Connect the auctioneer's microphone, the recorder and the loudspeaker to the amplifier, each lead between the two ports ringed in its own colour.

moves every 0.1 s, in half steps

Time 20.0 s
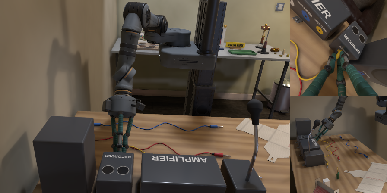C525 R485630413500574432499432426017e494525491

R502498494
R500498500
R500498502
R500498502498498500510
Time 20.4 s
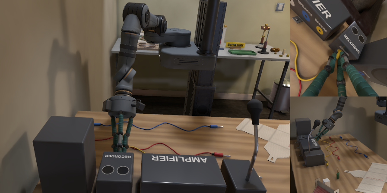C525 R485630413500572430500430428016e494526491

R500500500500498500508
R500500498
hold
hold
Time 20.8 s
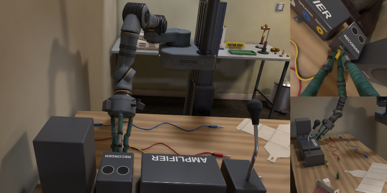C525 R485630413501571430500430429024e494526491

hold
hold
R502488510500500500503
R507474524
R529458535
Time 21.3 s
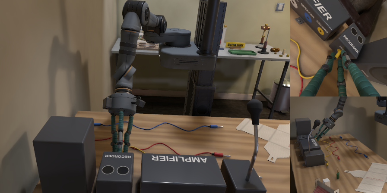C525 R486627415501571430501430429028e494522493

R557452538
R587458529
R597472519
R566488508
